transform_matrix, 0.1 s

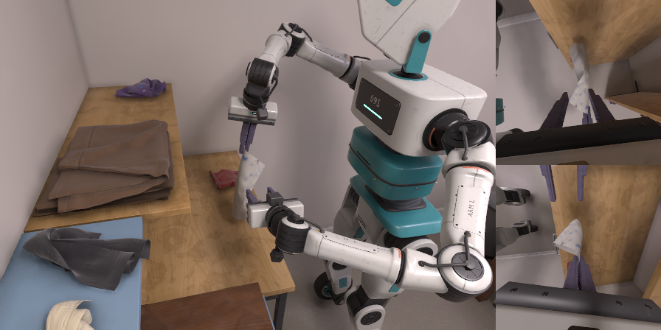R 510 -61 1082, 10 -23 -97, 98 -15 14, 3. L 491 81 1018, 3 -95 -32, 100 2 2, 50. Base. Camera 677 756 1575, -18 -81 -55, -98 20 3
right matrix: 0.180 0.978 0.104 0.510 0.962 -0.153 -0.228 -0.061 -0.207 0.141 -0.968 1.082; gripper: 0.003
left matrix: 0.012 1.000 0.025 0.491 0.324 0.020 -0.946 0.081 -0.946 0.019 -0.324 1.018; gripper: 0.050
base: 0.000 0.000 0.000

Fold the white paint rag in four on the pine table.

right matrix: 0.305 0.950 0.073 0.508 0.930 -0.280 -0.239 -0.062 -0.207 0.141 -0.968 1.082; gripper: 0.004
left matrix: 0.035 0.996 0.085 0.487 0.348 0.068 -0.935 0.082 -0.937 0.062 -0.344 1.025
